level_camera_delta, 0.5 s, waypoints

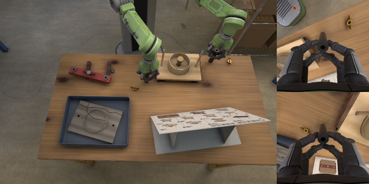R 36 867 493, 0 100 0, 94 0 34, 18, tips 18 -16 146, 18 18 146, -18 6 142, -18 -6 142. L 400 869 623, 0 100 0, 90 0 -43, 18, tips 18 17 146, 18 -18 146, -18 -6 142, -18 5 141. Base. Camera 1790, -2 91 42, 100 2 0

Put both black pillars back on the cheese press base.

R513399515500500500485t500517493i500475489m500489495r500510495 L480405484500500500485t500483493i500524490m500510495r500490494 B500500500
